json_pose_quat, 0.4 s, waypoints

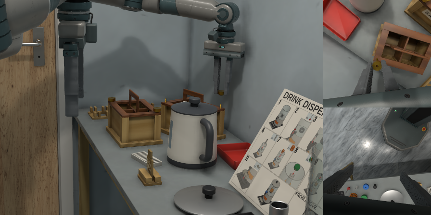R 406 -176 309, 0 0 -100, -35 94 0, 128. L 580 602 170, 0 -1 -100, -99 17 0, 23. Base. Camera 860 -1141 597, -26 93 -27, 96 28 3
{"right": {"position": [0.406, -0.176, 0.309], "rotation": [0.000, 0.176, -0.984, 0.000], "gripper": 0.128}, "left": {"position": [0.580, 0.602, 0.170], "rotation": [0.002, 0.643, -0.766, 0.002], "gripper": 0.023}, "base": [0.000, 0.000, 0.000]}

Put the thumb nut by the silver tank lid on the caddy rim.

{"right": {"rotation": [0.000, 0.176, -0.984, -0.001]}, "left": {"position": [0.580, 0.601, 0.163], "gripper": 0.000}}
